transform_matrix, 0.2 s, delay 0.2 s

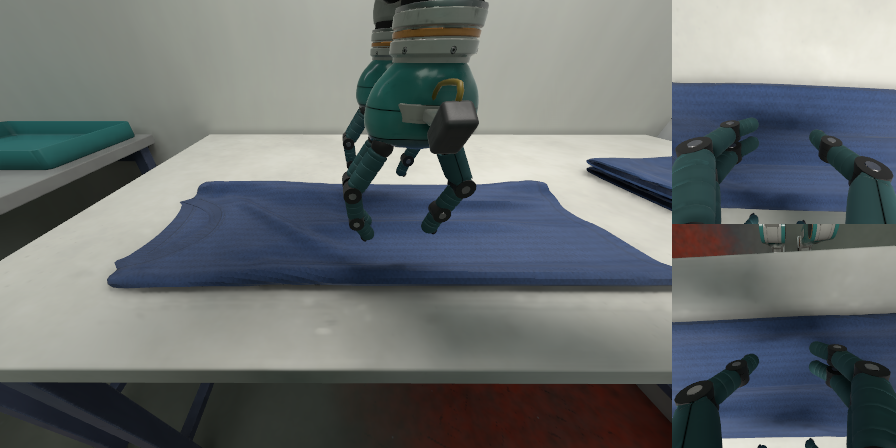R 403 -70 871, 0 0 -100, 0 100 0, 55, tips 0 -37 145, 12 36 147, -12 35 146. L 560 -74 872, 0 0 -100, -1 -100 0, 55, tips 0 37 146, 12 -36 146, -12 -35 146. Base. Head 0 36. Camera 194 0 1020, 81 0 -59, 0 -100 0
right matrix: -1.000 -0.002 0.002 0.403 -0.002 1.000 -0.003 -0.070 -0.002 -0.003 -1.000 0.871; gripper: 0.055; thumb: 0.000 -0.037 0.145; index: 0.012 0.036 0.147; middle: -0.012 0.035 0.146
left matrix: 1.000 -0.007 0.001 0.560 -0.007 -1.000 0.000 -0.074 0.001 0.000 -1.000 0.872; gripper: 0.055; thumb: 0.000 0.037 0.146; index: 0.012 -0.036 0.146; middle: -0.012 -0.035 0.146
base: 0.000 0.000 0.000
head: 0.001 0.629

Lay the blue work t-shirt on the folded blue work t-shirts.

right matrix: -1.000 -0.002 0.002 0.404 -0.002 1.000 -0.003 -0.071 -0.002 -0.003 -1.000 0.855; thumb: 0.000 -0.037 0.146; middle: -0.012 0.036 0.147
left matrix: 1.000 -0.007 0.001 0.562 -0.007 -1.000 0.000 -0.074 0.001 0.000 -1.000 0.854; thumb: 0.000 0.037 0.145; middle: -0.012 -0.036 0.146
head: 0.001 0.628
